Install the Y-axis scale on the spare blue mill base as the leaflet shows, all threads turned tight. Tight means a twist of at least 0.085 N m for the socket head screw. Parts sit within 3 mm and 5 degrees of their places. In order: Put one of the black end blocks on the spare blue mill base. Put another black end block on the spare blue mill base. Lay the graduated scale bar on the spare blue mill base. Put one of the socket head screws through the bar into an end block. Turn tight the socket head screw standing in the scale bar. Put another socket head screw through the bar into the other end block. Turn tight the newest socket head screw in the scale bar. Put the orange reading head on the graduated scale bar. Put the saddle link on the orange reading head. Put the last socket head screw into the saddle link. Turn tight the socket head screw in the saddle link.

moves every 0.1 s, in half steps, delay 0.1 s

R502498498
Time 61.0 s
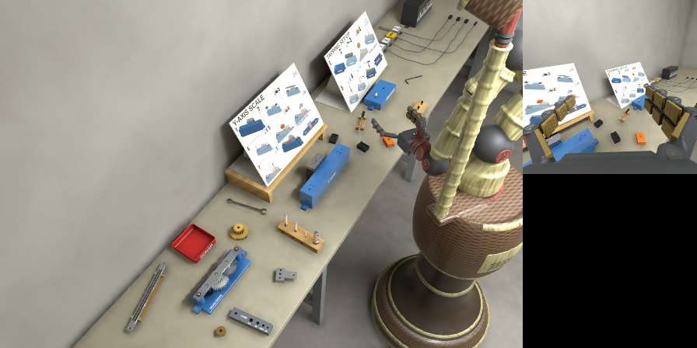C549 R600790573467506594594505533132e661688520

B500500504
B501500513
R504496498 B502501526
B503501540
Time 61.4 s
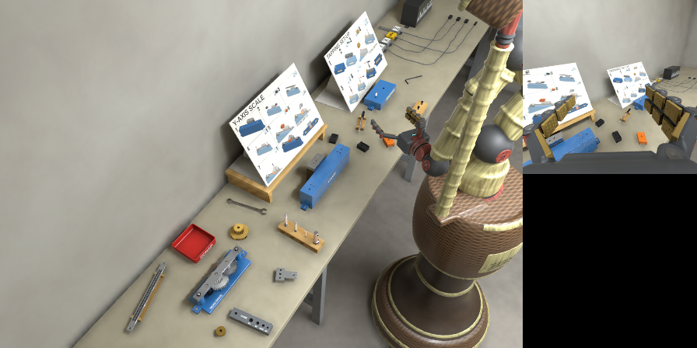C549 R598790571463507593593505536132e661689519

B504501553
B505501563
B506502572
B507502578
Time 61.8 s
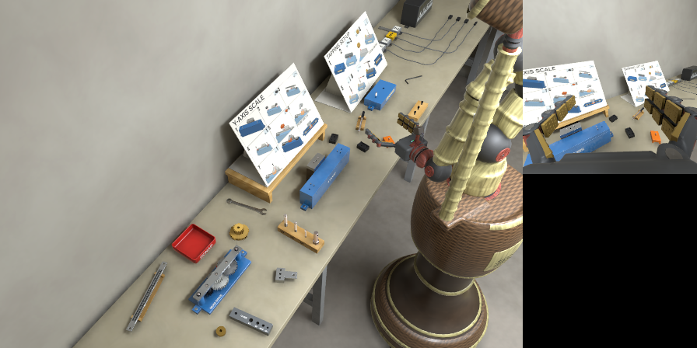C549 R590790561451507587587505549132e660688519

B507502582
B507503583
B506503581
B506502577
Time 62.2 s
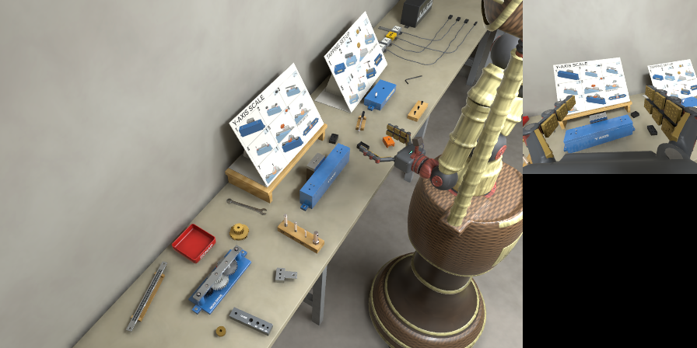C549 R579790541430507572572505569132e657688517

B505502571
B505502563
B504501552
B503500539
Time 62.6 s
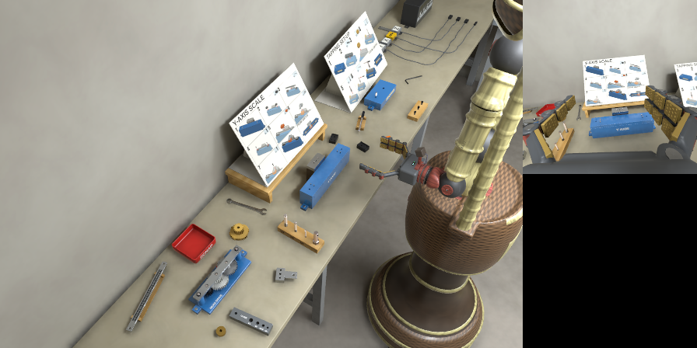C549 R575790525419507558558505581132e656688515

B502500526
hold
hold
hold
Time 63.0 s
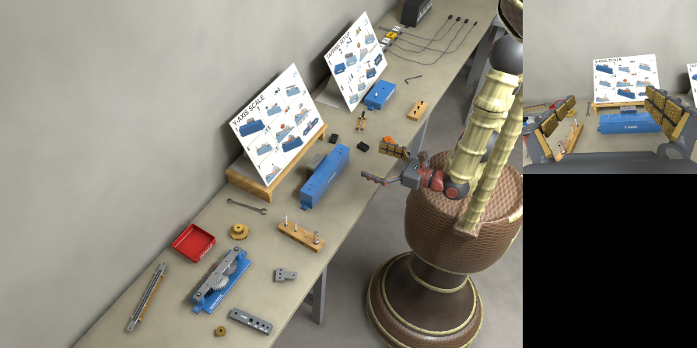C549 R575790521416507554554505584132e655688515

R501502514484502498494 B500500501
R499506532466504499484
R497510552446506497500
R496514562436510495473
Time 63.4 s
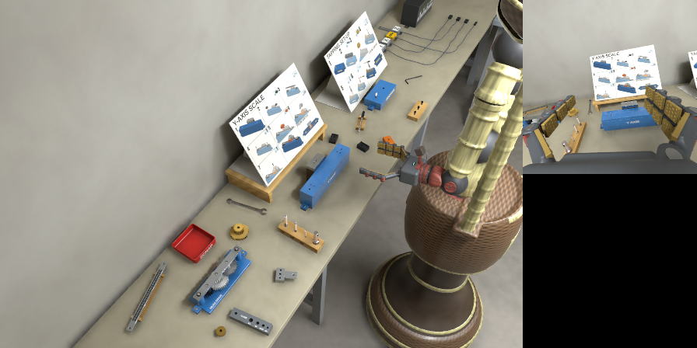C549 R573792526417519553556521580128e663686525

R496514562434514493500
R494512556438516494500e621508555
R495512550443518492481
R495512550446520493500
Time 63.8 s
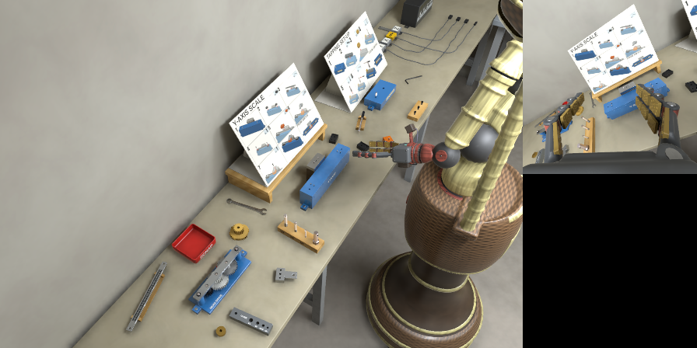C549 R572795537423541549564547561103e680686536

R495510550449522491483
R493510554449524491500
R492512556447528489500
R493512554449530489489
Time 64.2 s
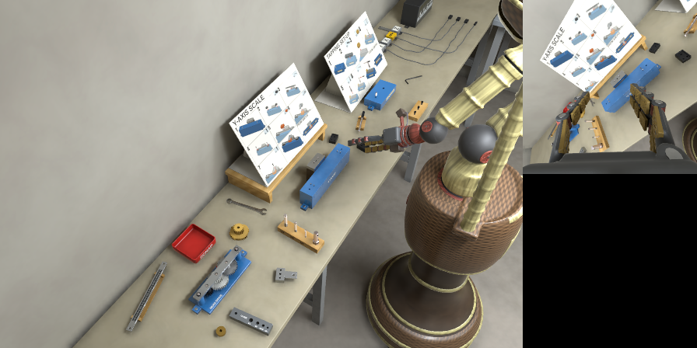C549 R571798547433562541574560530084e694686530

R493510548459528490500
R494508542467526493500
R498508538471524493500e445470488
R498506538473524493491e448476495
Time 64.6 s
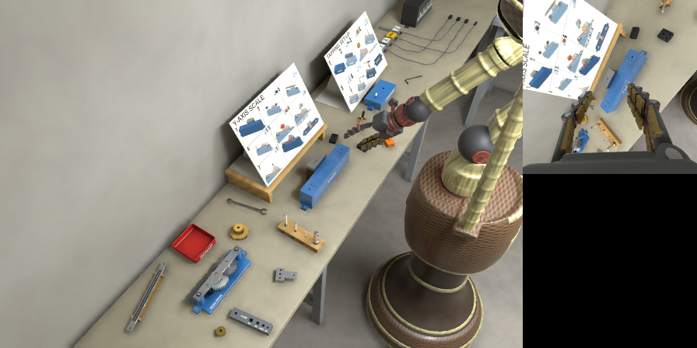C549 R569801556445577532581559497073e684677521

R498504538475526493500
R498506540475528493500
R498510542475528493500e436476516
R495510546474532495493
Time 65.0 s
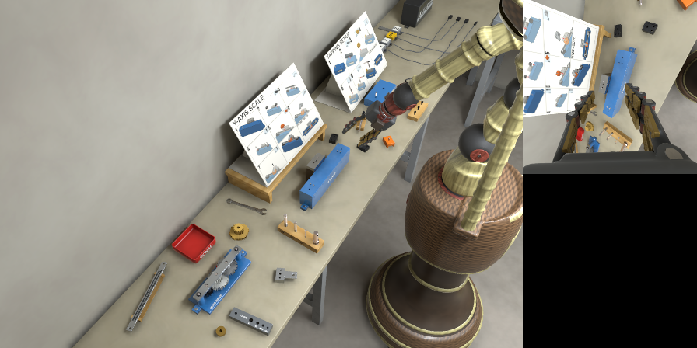C549 R568803564456586525581551469064e667669522

R496512562468546497500e439502522
R496520582460562496494
R490528599458574502500
R485534609463582508500
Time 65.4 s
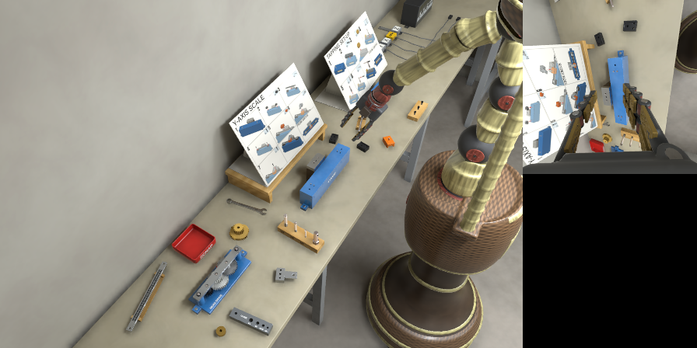C549 R566807576465592518566538435055e658669526

R487536611466586515500
R487536609470588517500
R489534609472586519500
R487536609472584519500
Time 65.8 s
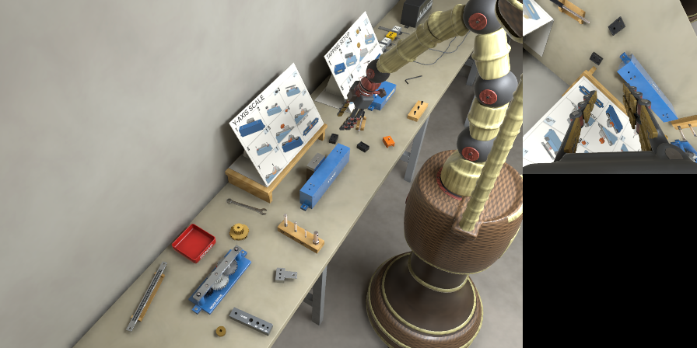C549 R562816601466593516507519402055e639674544

R487534603474576517500
R489532591476564516500
R494528562485540511500
R497524532493518507500
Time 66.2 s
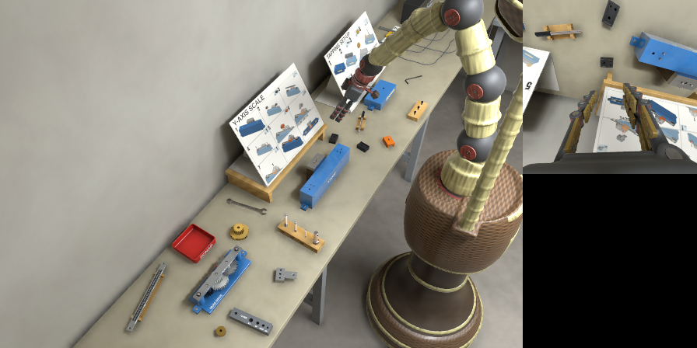C549 R559822619464592516465502406055e633678555

R501514508
R502504498500500500500
hold
hold
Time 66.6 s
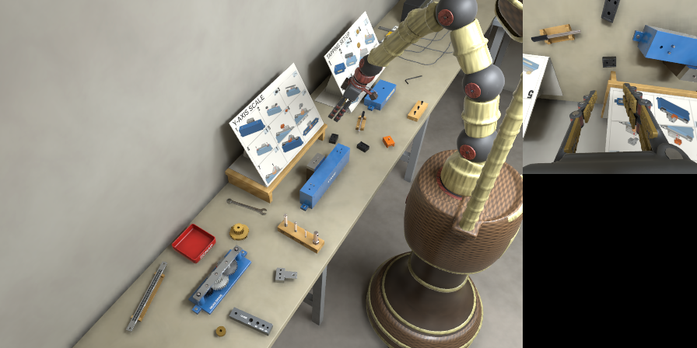C549 R559825621463592515461500408055e630681560

hold
hold
hold
R504496496
R504494496
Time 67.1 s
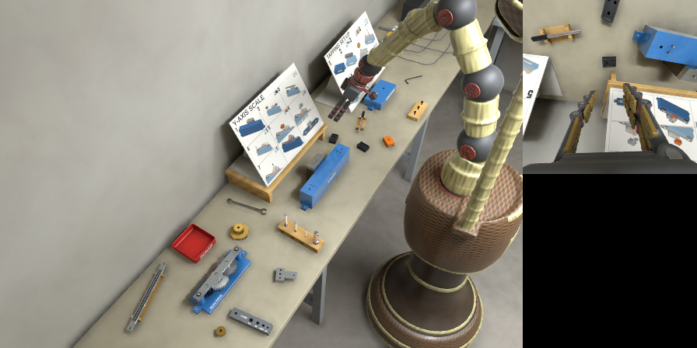C549 R559825621463592515462500408055e630681560

hold
hold
hold
R502500500
R502510500e500522500
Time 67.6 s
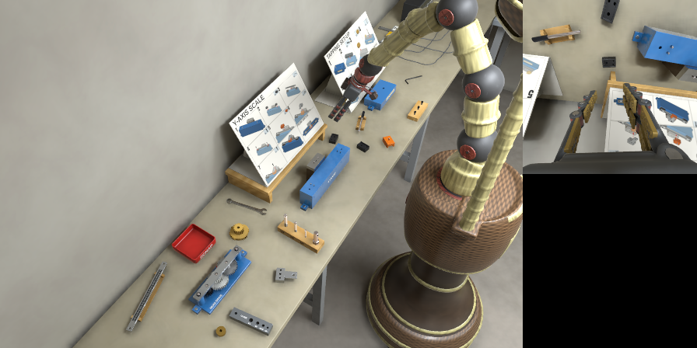C549 R559825621463592515462500408055e630681559

R502526498
R502542496e496546504
R500546500e493550505
R504554498e495560506
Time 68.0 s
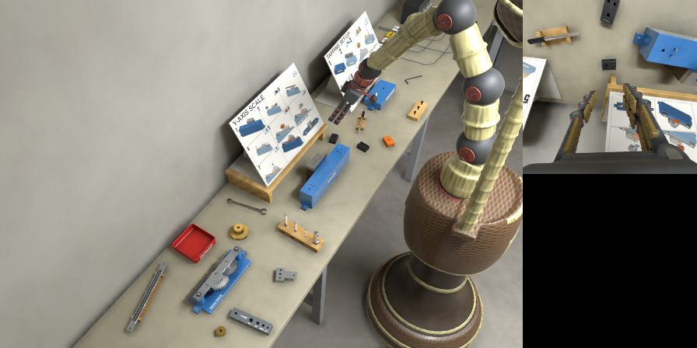C549 R559831621463592515462500408055e630689560

R502548500e496552504
R502544498e496550504
R502542498e496548504
R502542498e498548504
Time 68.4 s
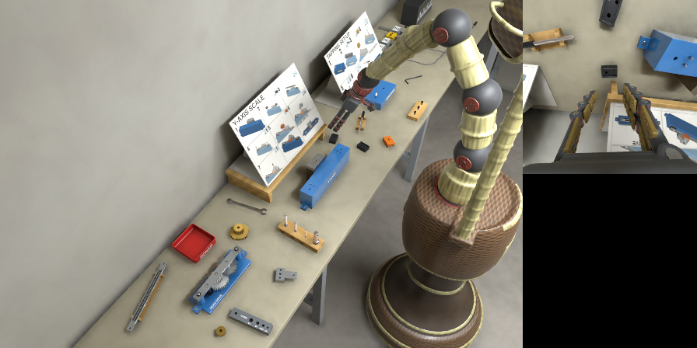C549 R559840621463592515462500408055e630696560

R502542498e498550504
R502536498e500546500
R502522498e500534498
hold
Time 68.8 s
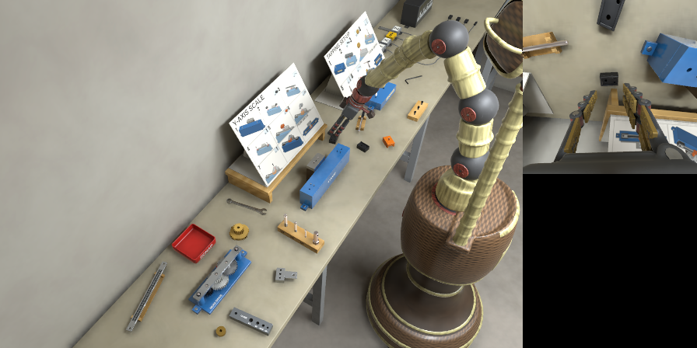C549 R559849621463592515462500408055e631705559

hold
hold
hold
hold
